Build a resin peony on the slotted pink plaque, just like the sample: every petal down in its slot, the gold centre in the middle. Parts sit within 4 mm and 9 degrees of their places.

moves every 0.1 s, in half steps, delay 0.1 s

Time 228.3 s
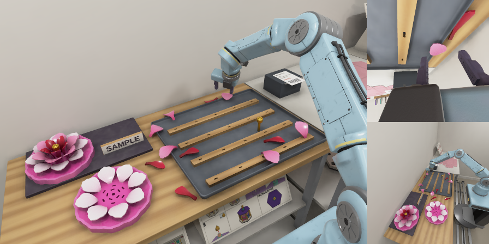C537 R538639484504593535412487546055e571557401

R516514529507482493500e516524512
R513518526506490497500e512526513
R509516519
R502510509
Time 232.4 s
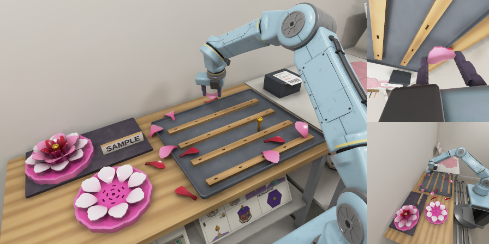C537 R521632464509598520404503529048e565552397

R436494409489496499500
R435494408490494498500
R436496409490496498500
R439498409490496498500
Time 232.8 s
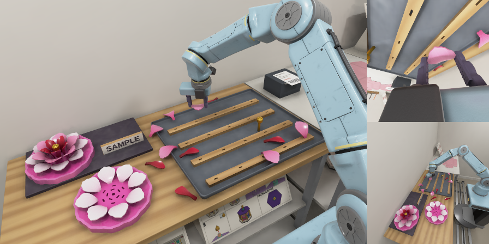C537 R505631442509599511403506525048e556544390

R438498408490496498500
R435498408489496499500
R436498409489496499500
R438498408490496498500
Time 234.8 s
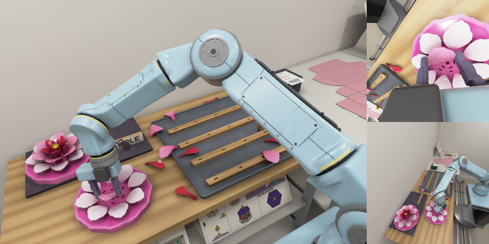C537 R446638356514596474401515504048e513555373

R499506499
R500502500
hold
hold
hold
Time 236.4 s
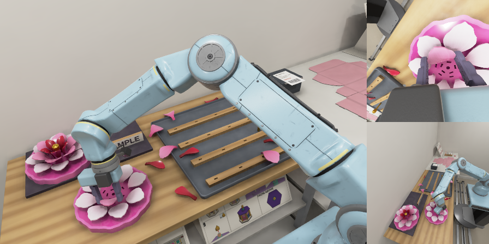C537 R446643355515595473401516504048e511559374

hold
hold
R500500500500500500514
R500500500500500500506
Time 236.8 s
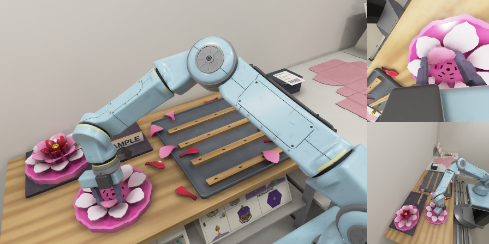C537 R446644355515595473401516504047e511559374

hold
hold
R500498500
R501494501
R503486503
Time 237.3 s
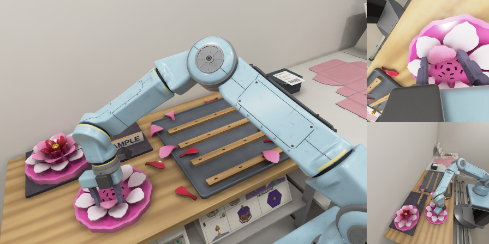C537 R446644355515595473401516504054e511559374

R501472504
R500460508
R502452526503506503500
R506452548505512506503
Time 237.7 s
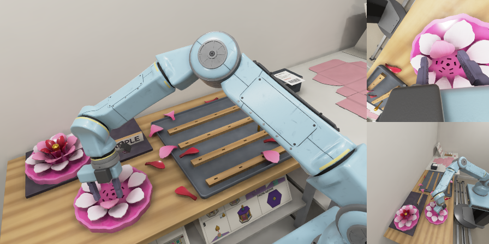C537 R446638356514595473401516504054e513556373

R516464574505516509500
R524480592505518509500
R532492603505518509500
R532498603505516509500
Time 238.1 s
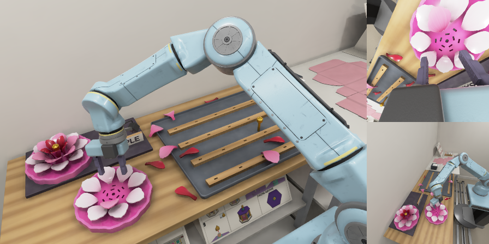C537 R449630372506597476402510515057e521550377

R532502606504514507500
R532504606504514507500
R533506608504514507500
R533508608504514507500
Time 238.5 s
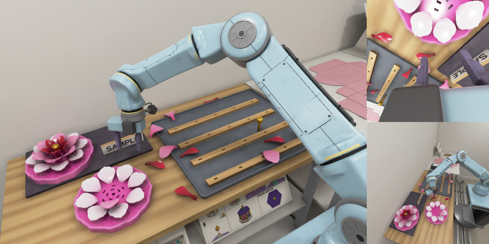C537 R456630394498598478404503527057e531551384

R532512606504512507500
R532514606504514507500
R532516603502516509500
R529520600504516510500
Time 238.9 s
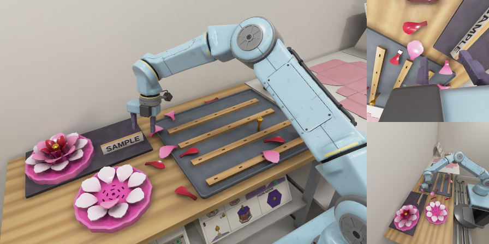C537 R465633421489598482408496538057e538558393

R524524592504516510500e525544534
R519528577504516510500
R512532554501514507500
R504532531501508504500
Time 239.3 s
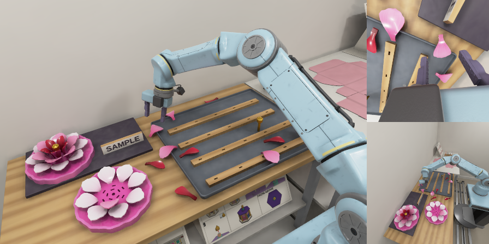C537 R469637438481597485413490547057e542566399

R498526513
R498514504
R499506499
hold
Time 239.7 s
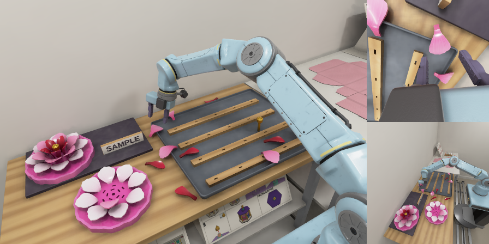C537 R470643442478597487415488551057e542570401

hold
hold
R494514497497500500500
R492528494497498500500
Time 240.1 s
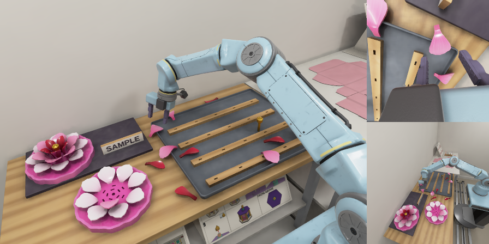C537 R470643442478597487415488550057e542570401

R492534494497498500500
R493530495
R493524495
R494516497
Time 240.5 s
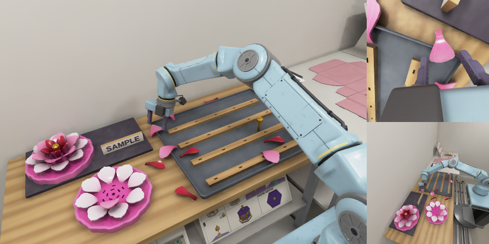C537 R468651440479596485414489550057e540575401

R496510498
hold
hold
R500500500500500500484
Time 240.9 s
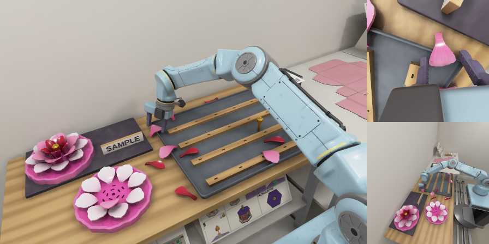C537 R467652440478596485414489550057e539576402

hold
R500500500
hold
R500498500
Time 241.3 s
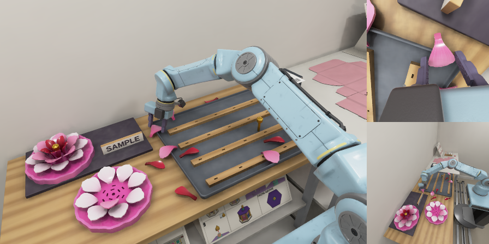C537 R467652440478596485414489550049e539576402

R500488500
R500472500
R500454500
R500446500
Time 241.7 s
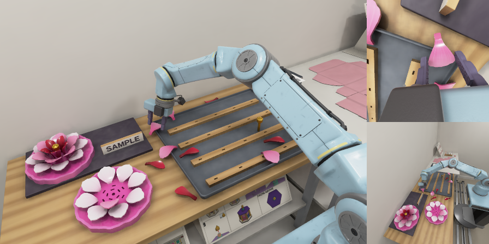C537 R467648440478596485414489550049e539575401

R500462500
R500488500
hold
hold
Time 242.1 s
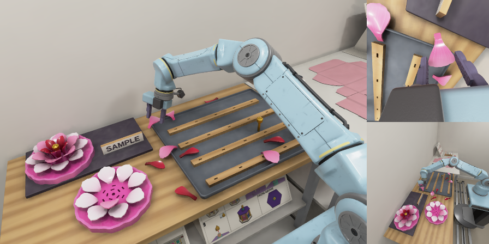C537 R467641440478596485414489550049e540571400

R499486496503498500500
R498472491506494500500
R492468483514490501500
R488474475521486500500
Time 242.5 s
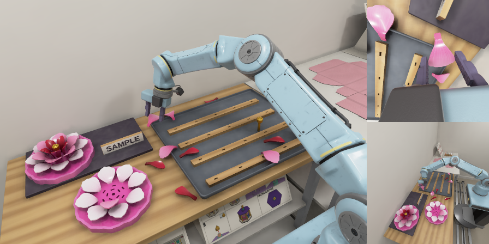C537 R467637439479597487413487547049e540568399

R482478462527482500500
R475482449530480500500
R472486436530480497500
R467488425531480496500
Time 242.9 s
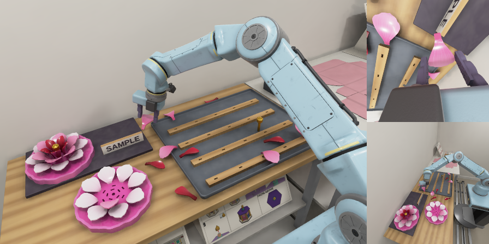C537 R462633430480598504407479531049e540556393

R463490415531480496500e466446442
R460492409530478494500e459454437
R459496407530478491500
R459500407530480491500
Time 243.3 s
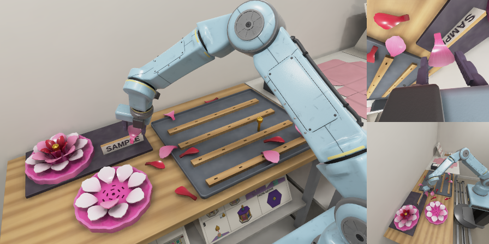C537 R454631411481595524403478511049e533544380

R462504413530482491500
R464506416532480490500
R468508426530480489500
R473512441527482489500
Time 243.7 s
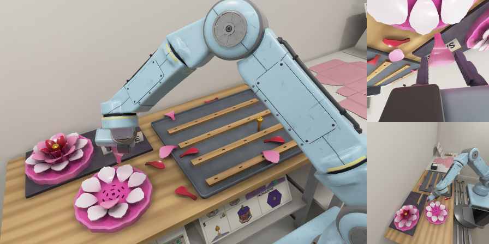C537 R446632392483589543401485491049e520538363

R479516457526486490500
R485518465523488490500
R491522476516490491500
R492528483509494495500
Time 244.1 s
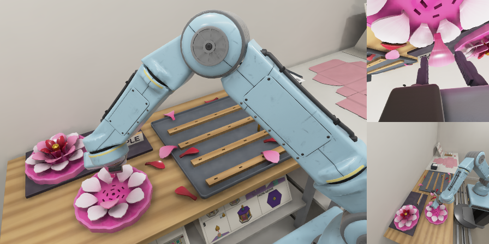C537 R441636383485581556402496479049e510539351

R495524491504498499500
R497514497
hold
hold
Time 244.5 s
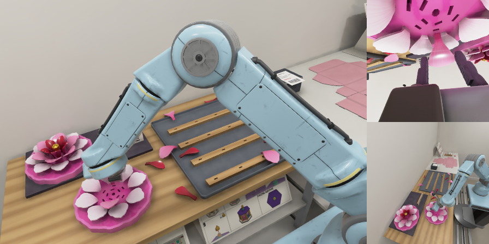C537 R441640382485580559403498478049e506542348

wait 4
R501504501
R500508503500500497500
R499510501
R499508499
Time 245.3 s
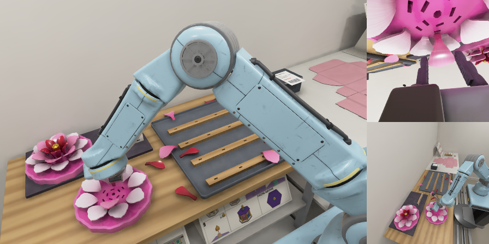C537 R440641382486580559403499478049e505543349

R501510499e500506508
R500512500
R501514501
R501514499
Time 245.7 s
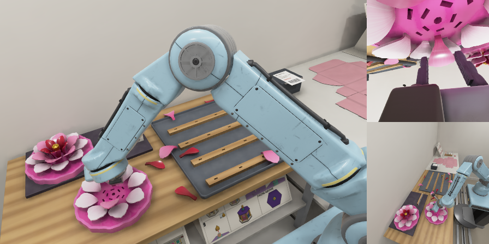C537 R440643382486580559403499478049e505544350

hold
R500504500
hold
hold
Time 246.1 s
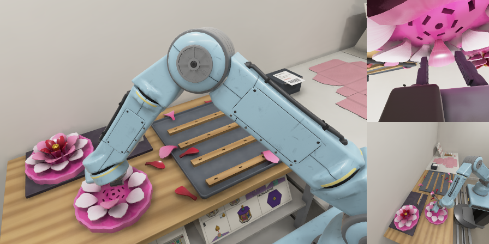C537 R440645382486580559403499478049e504545350

R500500500500500500515
R501500501500500500506
hold
R500500500
R501498499
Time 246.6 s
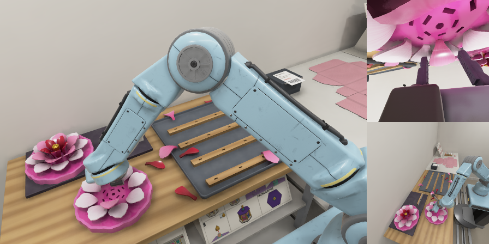C537 R441645382486580559403499478055e504545350

R503492497
R504482496
R505470490
R506462489499504499500
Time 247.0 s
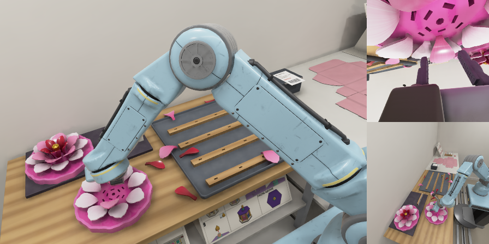C537 R441641381486580559403499478055e506542349

R509456489496512498500
R513464496494522500500
R517478504492530500500
R518490511492536497500
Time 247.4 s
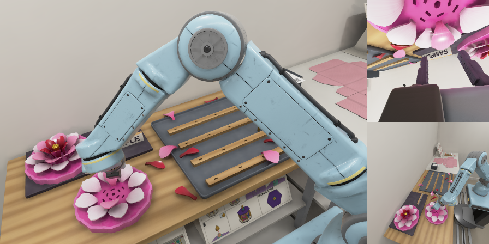C537 R444634380493582557401498489055e508539348

R522498515494538497500
R526502520496538496505
R527504524497536497500
R528508528499538496500
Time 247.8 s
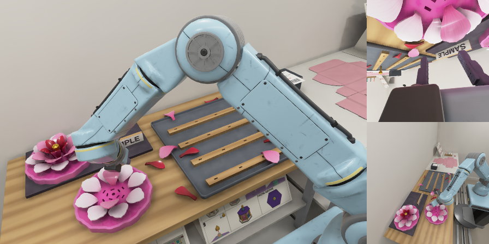C537 R449633383510584553402501518058e508540349

R530512527500538494497
R531514528503536494500
R533516530504536496500
R533518530506538495500
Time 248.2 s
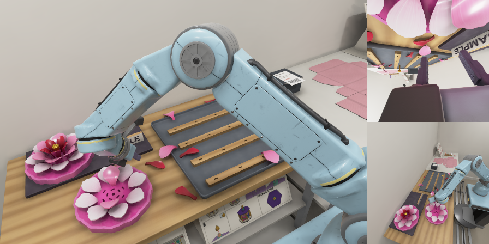C537 R456636389527583549410504544057e506544351

R530518530507536493500
R530518527509536492500
R529516525510536493500
R526518522510532493500e487530515
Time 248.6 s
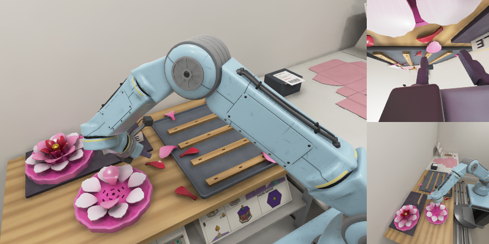C537 R463640396546578542429504570057e501552354

R525516518512528492500
R523518517510522493500
R522520515507514496500
R519520515503508497500
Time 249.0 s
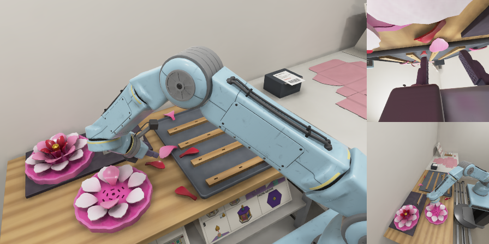C537 R468644400556573539442501582057e499557357

R512514510
R507508505
hold
hold
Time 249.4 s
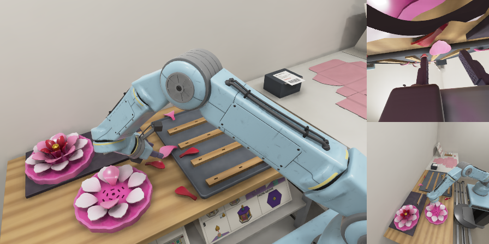C537 R470646401557572538443501582057e499558358

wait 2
R508510506497498503500
R518520514494498503500
R520524517496498501500
R516524512
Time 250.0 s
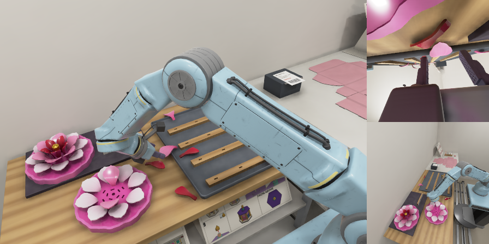C537 R472648403556574538442502582057e500558360

R512518508
R510512508
R505508506
R503504503
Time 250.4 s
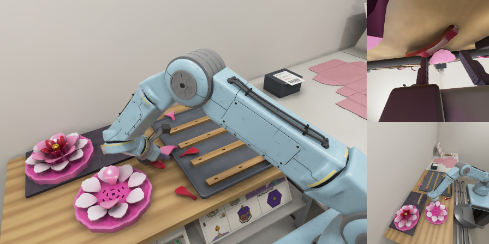C537 R475652405556574537442503581057e501559362

hold
hold
R500500500500500500484
hold
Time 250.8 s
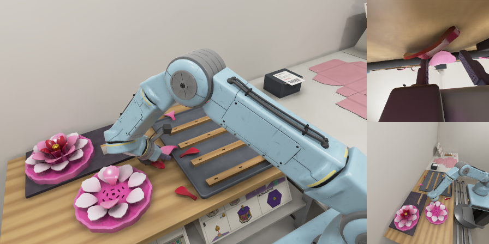C537 R475653405556574537442503581057e501559362

hold
hold
R500498500
R500488500
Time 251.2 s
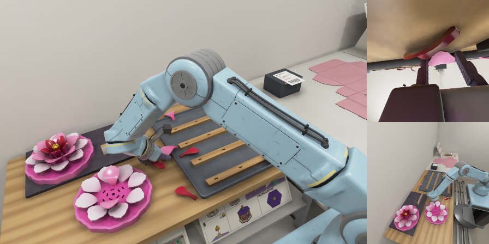C537 R475653405556574537442503581049e501559362

R500472500
R500454500
R500446500
R500462500
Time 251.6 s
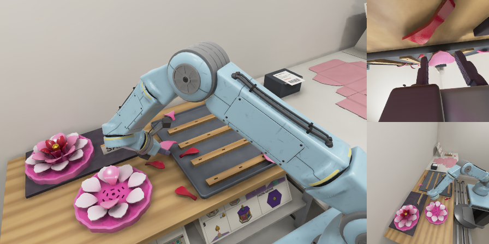C537 R475644405556574537442503581049e504554360

R500488500
hold
hold
R497486497501502504500
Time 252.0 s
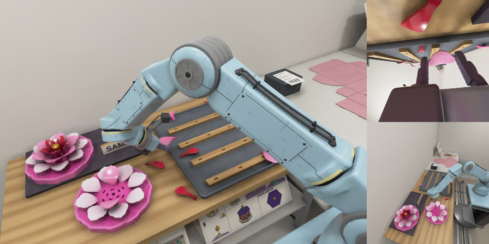C537 R475642405556574537442503581049e504553360

R493472495501504507500
R486468491501508516500
R479476486502512523500
R473480482503516527500
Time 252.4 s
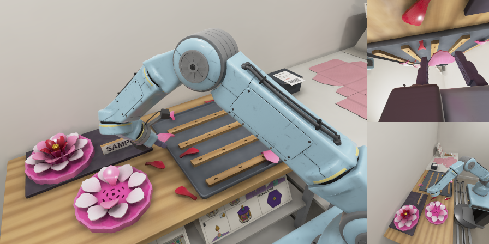C537 R473637404551578536446497584049e506549359

R466480477503518530500
R457480471503518533500
R452482465501518531500e514484498
R445482461499518531500
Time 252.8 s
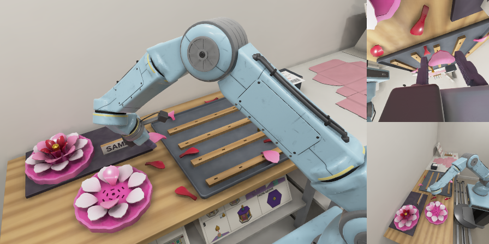C537 R465633398536588532459484590049e510544358

R441484459499520531500
R437484455499522531500
R436488453497520532500
R434490454496520531500
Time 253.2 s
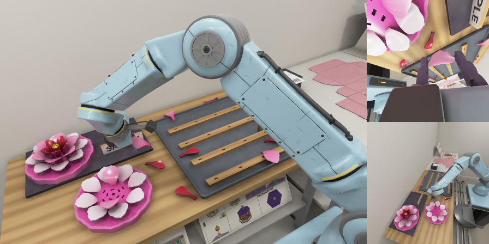C537 R452630389519594527478477595049e510542356

R434492454494522529500
R433498453494522529500
R438500456493520531500
R444504459492520529500
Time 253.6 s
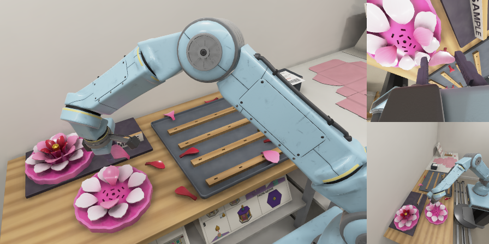C537 R437628379501598522499478598049e508542354

R448508464490522528500
R453514467489522526500
R460516471489520526500
R470520479490518525500
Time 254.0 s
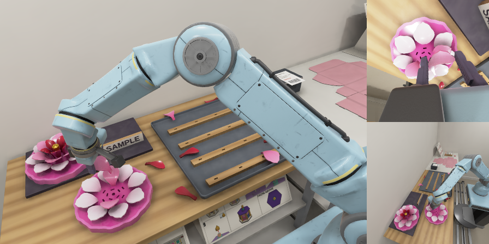C537 R426631371484597516519487597049e506544352

R477522483490516522500
R482526489492512515500
R488528492494506508500
R493524495
